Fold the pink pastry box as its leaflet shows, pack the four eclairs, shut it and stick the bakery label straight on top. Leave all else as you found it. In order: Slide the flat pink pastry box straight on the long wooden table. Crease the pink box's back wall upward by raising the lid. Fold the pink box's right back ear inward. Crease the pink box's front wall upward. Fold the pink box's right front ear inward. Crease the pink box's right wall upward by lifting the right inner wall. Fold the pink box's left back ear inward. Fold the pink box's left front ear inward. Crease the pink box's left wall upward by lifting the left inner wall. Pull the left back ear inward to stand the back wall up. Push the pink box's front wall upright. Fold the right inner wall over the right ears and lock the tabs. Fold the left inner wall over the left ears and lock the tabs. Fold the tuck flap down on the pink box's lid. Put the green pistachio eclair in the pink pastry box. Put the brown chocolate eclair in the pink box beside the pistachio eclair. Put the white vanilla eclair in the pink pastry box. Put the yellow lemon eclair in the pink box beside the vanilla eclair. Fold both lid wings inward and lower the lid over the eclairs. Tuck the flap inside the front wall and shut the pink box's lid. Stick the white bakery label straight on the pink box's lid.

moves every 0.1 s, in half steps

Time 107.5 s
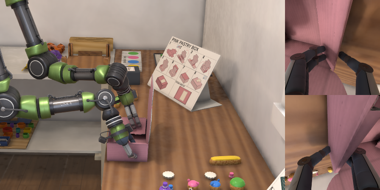C521 R499699619545585526486477596004t500488644i512510646m488509645e387647605 L501693672538591480501521598029t500522644i512475645m488478645e400642699

L497508502514500500500i500503500
L498506504512500500500t500498500i500503500m500502500
Lt500497500i500504500m500503500
L498504501506500501500t500496499m500503499
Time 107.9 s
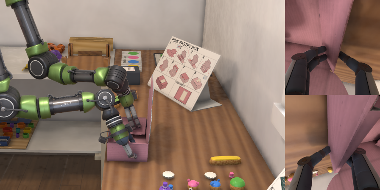C521 R499699619545585526486477596004t500488644i512510646m488509645e387647605 L500694672538592487501514599025t500521644i512477646m488480646e400641698

Lt500496499i500505499m500503499
L498502501t500495499i500506499m500504499
Lt500494499i500506499
Li500506498m500504499
